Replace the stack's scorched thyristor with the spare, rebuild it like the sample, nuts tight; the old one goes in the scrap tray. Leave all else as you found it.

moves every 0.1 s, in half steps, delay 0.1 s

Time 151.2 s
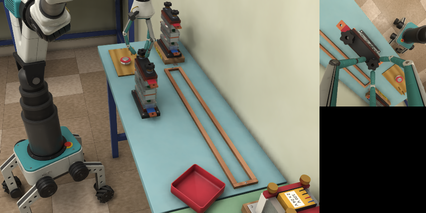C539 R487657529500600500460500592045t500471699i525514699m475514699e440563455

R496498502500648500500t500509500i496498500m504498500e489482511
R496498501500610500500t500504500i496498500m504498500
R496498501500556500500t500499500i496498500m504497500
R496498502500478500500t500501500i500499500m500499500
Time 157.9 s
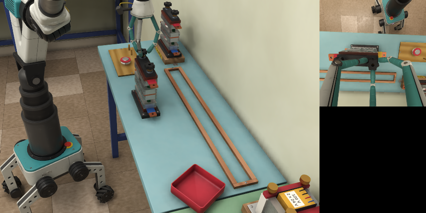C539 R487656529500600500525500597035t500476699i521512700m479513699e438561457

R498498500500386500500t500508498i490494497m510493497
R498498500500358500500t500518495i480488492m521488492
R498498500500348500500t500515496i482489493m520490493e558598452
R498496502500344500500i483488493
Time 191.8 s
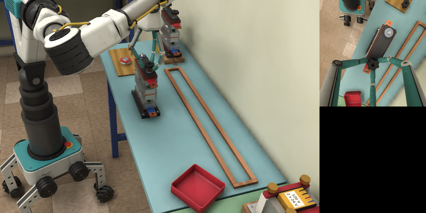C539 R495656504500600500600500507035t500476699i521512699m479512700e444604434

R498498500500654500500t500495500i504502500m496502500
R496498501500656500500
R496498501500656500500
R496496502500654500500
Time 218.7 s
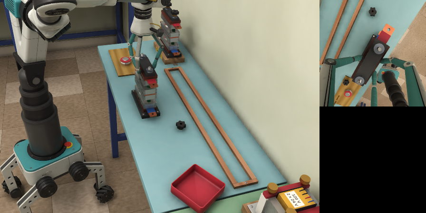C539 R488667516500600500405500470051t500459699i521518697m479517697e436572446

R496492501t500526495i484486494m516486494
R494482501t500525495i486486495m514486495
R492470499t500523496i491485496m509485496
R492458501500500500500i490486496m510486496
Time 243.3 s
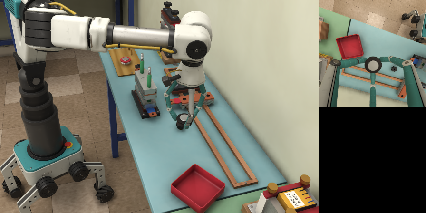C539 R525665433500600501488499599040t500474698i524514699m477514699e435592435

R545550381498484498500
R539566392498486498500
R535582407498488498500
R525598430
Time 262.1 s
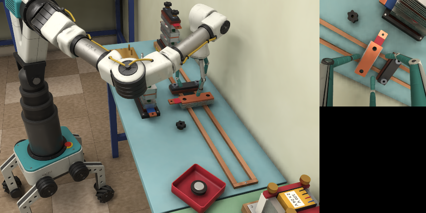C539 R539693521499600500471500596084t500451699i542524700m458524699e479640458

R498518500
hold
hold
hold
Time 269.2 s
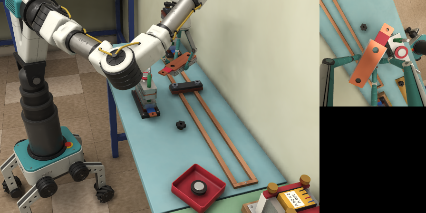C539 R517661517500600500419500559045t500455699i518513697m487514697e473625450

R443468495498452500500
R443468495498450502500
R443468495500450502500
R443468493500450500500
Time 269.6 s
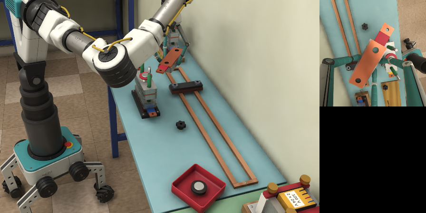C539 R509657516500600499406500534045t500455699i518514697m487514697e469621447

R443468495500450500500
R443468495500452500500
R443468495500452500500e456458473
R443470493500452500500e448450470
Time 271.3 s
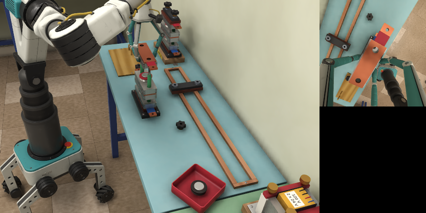C539 R487654514500600499404500473045t500455699i519513697m487514697e448600437

R500512502500498498500
R500524502
R498532502
R498534500
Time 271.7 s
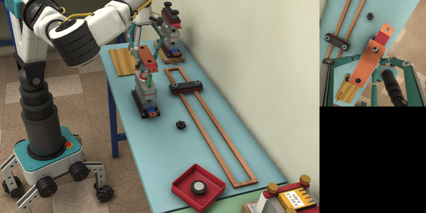C539 R488658514500600499404500472045t500455699i519513697m487514697e448601437

R496532501
R496524501
R496518502
hold
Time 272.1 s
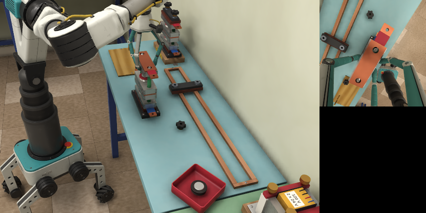C539 R488664514500600499404500472045t500455699i519513697m487514697e447601436

hold
hold
hold
R496502501
R496510501
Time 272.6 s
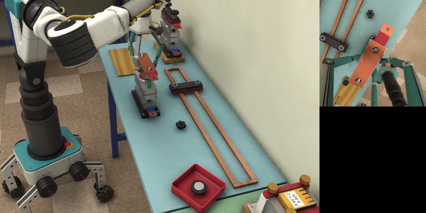C539 R488665514500600499404500472045t500455699i519513697m487514697e447601436

R496516501
R498518502
R498518502
R498518502
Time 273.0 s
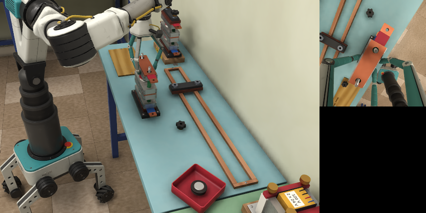C539 R488668514500600499404500472045t500455699i519513697m487514697e446601436

R496516502
R496512501
R496506501
hold
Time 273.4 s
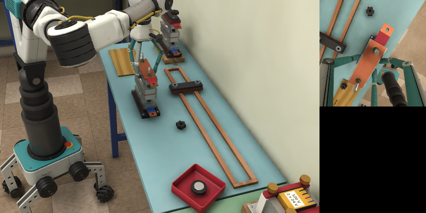C539 R488672514500600499404500472045t500455699i519513697m487514697e446601436

hold
hold
R496498502498500500500t500515498i501494500m500494499
Rt500499500i500500501m500500501
Ri501500500m499500500
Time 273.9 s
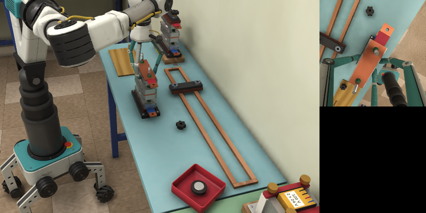C539 R488672514500600498404500472046t500455699i519514697m487515697e447601436

Rt500499500i502500500m497500500
Rt500499500i503500500m497500500
Rt500498500i503501500m496501500
Rt500492500i515507501m484505501
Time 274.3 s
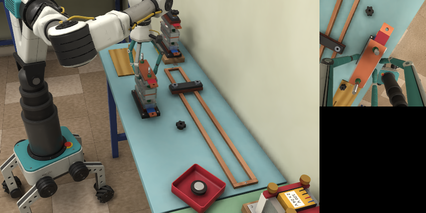C539 R488672514500600498404500472051t500452699i521515697m485516697e447601436

R498498500i517508502m478507502
Rt500496501i514506502m481506502
Rt500502501i507502501
R498488502t500497500i508504500m491504500
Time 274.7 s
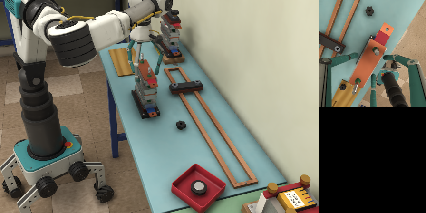C539 R488672514500600498404500472082t500445700i538523699m463523699e447601436

R496470502t500497500m493503500
R498440502t500499500
R501406504t500502500
R514388512500506500500t500504500e518478514
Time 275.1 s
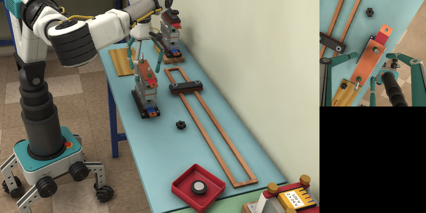C539 R488667514500600498404500472093t500443700i544526699m456526699e447601437

R534388528500516500500t500504500e542472529
R554410542500534500500i498498500m502499500e556462543
R571448553502558500500t500501500i499499500e557452553
R580484560502582498500m501500500e540422561
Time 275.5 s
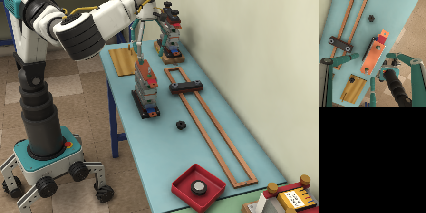C539 R494651518500600498401500483090t500448700i544525699m456525699e455595443

R589512565502602498500t500503500i497498500m503498500e533406572
R598534572502616498500t500512499i486492499m514492499e541406587
R604550575502626498500t500503500i499500500m500499500e553422598
R607560577501630496500
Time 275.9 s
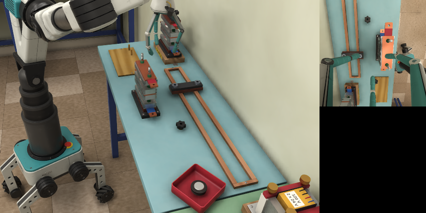C539 R509652528499600499408500538071t500455699i535520699m465520699e462578457

R600574572501630496500i507504501m493504501
R591588565501626496500
R575606553504596498500
R559620539504558498500
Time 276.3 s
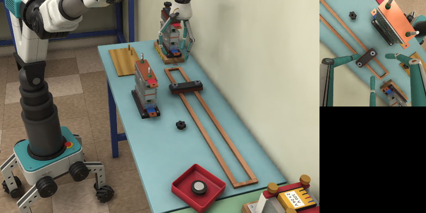C539 R525665540499600499455501589085t500451700i542525700m458524700e472571475

R539628525
R522630513
R509612505
R500586502e534542512
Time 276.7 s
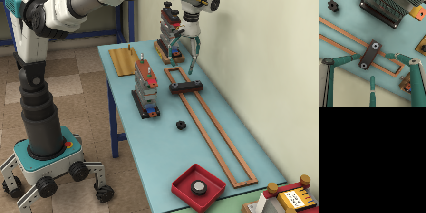C539 R533686545499600500471500596085t500451700i542525700m458524700e481577482

R496552501e521530503
R496526499e512520500
Re506510499
hold
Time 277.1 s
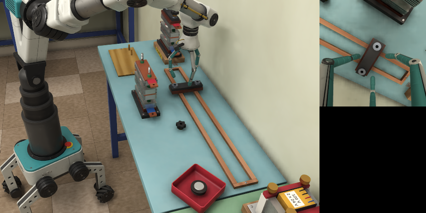C539 R533695545500600500471500596085t500451700i542525700m458524700e483579483

R496498501
hold
R496500501
R498510500
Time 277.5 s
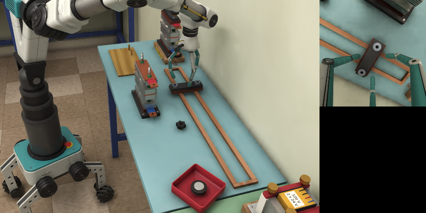C539 R533695545500600500471500596085t500451700i542525700m458524700e483579483

R500522498502500500500
R500536498504500501500
R500542498506500501500
R498540498506500501500
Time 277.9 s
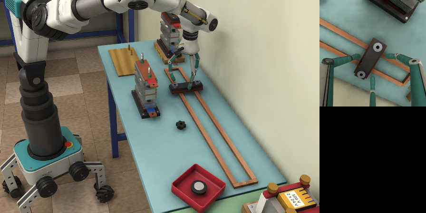C539 R533700545499600502471498596085t500451700i542525700m458524700e484582483

R498530498506500501500t500504500i497498500m503498500
R498516500t500509500i492495500m508495500
R498508500t500512500i490494500m511494500
Rt500512500i490494500m511494500
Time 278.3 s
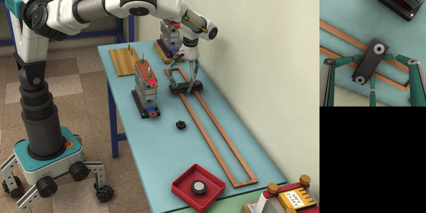C539 R533705545499600505471495596070t500458700i535521700m464521700e485585482

R496500502498500498500t500499500i489494500m511494500
R496500502496500499500i501500500m511493500
R496502502494500499500m511493499
R496504501492500499500t500512498i492495498m505495498
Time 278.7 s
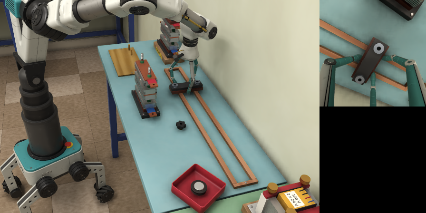C539 R533704545499600504471496596065t500456700i533519700m472518700e486584483

R496504499492500499500t500521496i478487494m517488494
Rt500529494i468481490m528482490
Rt500528494i477482492m527481490
Rt500528494i488481495m517480493
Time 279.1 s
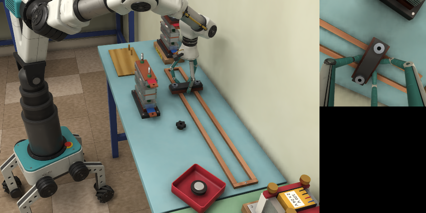C539 R533705545500600500471500596046t500459699i516518697m485518697e486583486

R496498499t500526495i493480496m508479495
Rt500526494i493479495m507478495
hold
Rt500527494i494479495m506478495
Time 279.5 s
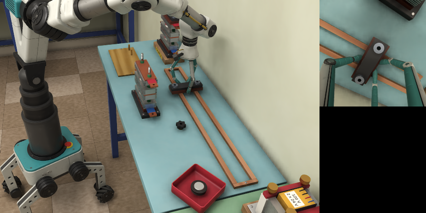C539 R533705545500600500471500596046t500458699i517517697m484517697e486583486

Ri496479496m505478495
R498490498t500526495i498480497m503479496
R498480498i500480497m502479497e499506490
R498468500t500525495i501481497m500480497e494500485
R496456502i501482498m499480497
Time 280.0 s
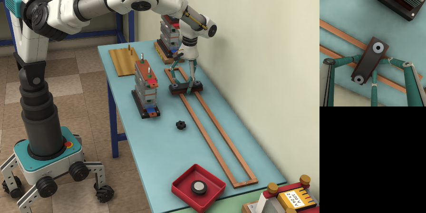C539 R533705544499600500471500596047t500456699i519515697m484515697e486583485

R496458502i502482498m498481497
R496468502
hold
hold
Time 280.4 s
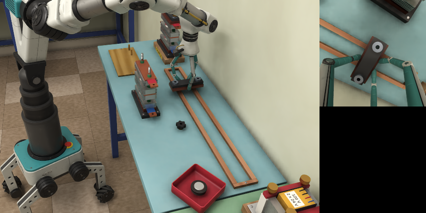C539 R533700545500600500471500596047t500455699i519514697m483514697e484581484

hold
R496492501
R496488501i502484498m498483498
R496476501498500500500
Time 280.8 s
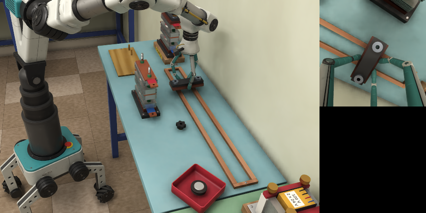C539 R533699545500600500471500596047t500455699i519514698m483514697e484581484

R496456501496500501500
R492432499
R487412496
R478402489
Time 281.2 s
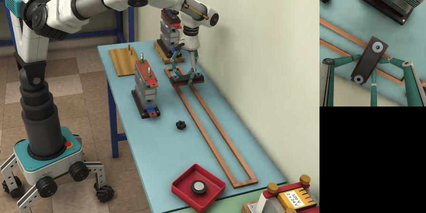C539 R533691545499600499471501596047t500455699i519514698m483514697e481578483

R472402483500496500500
R467414482500484500500
R465428482500470500500
R463438480498458500500
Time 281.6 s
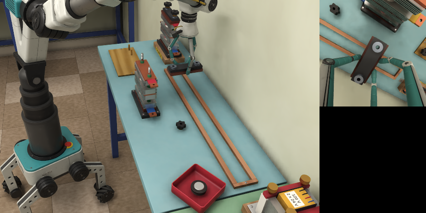C539 R528677542500600500465500594047t500455699i519514698m483514697e475573477

R461444479498454500500e476514453
R459448477498452500500e476518451
R457452475500450500500e475520449
R454454474500450500500
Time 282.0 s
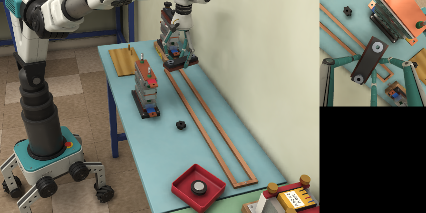C539 R522670538500600499441500581047t500455699i519514698m483514697e470575469

R450458472498450498500
R450460472498450498500
R450460472498450498500
R450460472498450500500
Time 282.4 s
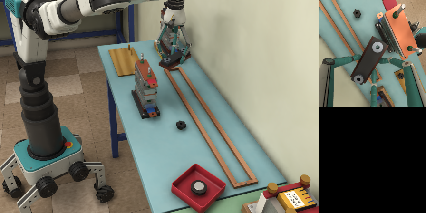C539 R515664533501600499421501561047t500455699i519514698m483514697e465578460

R450460472498450500500
R450460472498450500500
R448460472498450500500
R448462472500452500500
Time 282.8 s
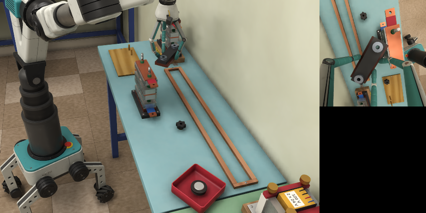C539 R507658529501600499407501537047t500455699i519514698m483514697e460582453

R448460472500452500500
R450462472498452500500
R450460472498450498500
R450460472498450498500
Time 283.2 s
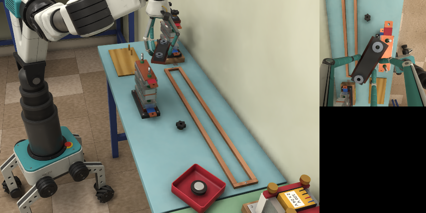C539 R500653524501600499401501510047t500455699i519514698m483514697e455587447

R450462472498450500500
R448464470498450500500
R448476472498454500500e460518469
R452496474500464500500e448506470
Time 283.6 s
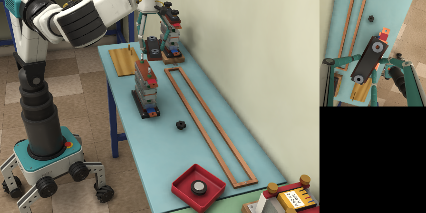C539 R492648519502600499402502482047t500455699i519514698m483514697e450591442

R459518479500476500500e450504474
R472530485500486500500
R483532494
R492520499
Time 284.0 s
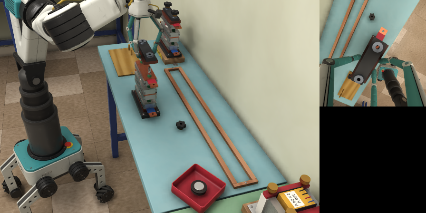C539 R487653516502600499404501471047t500455699i519514698m483514697e444592439

hold
hold
hold
R500504500
R502512498
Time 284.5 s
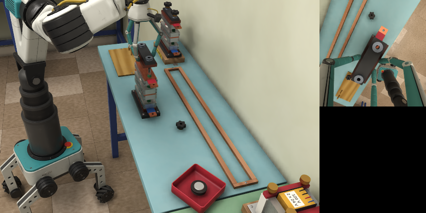C539 R487654516502600499404501471047t500455699i519514698m483514697e444592438

R502522498502502500500
R500524500
R496522502
R496518502500500500500
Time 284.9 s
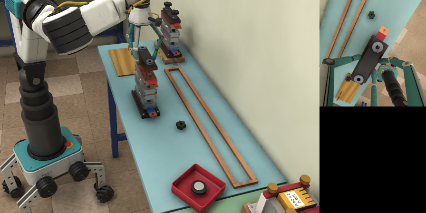C539 R487659515501600500404501472047t500455699i519514698m483514697e444594438

hold
hold
hold
hold
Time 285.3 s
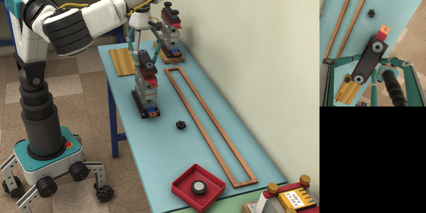C539 R487661516501600500404501472047t500455699i519514698m483514697e444594438

R496498502498498500500
R496502502
R496506502
R496508502
